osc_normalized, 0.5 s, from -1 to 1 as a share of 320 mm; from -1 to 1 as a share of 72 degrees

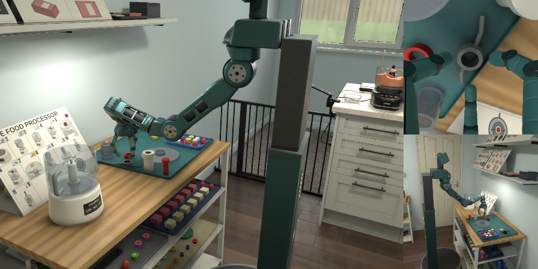R 575 -14 67, 0 0 -100, 3 100 0, 56, tips 0 -36 152, 31 18 152, -32 18 152. Base. Camera -258 1192 699, 35 -87 -35, -93 -38 2

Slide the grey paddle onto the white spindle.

[0.002, 0.003, -0.121, -0.002, -0.005, 0.000, 0.24, 0.000, 0.000, 0.000, 0.000, 0.000, 0.000, 0.000, 0.000, 0.000, 0.000, 0.000, 0.000]
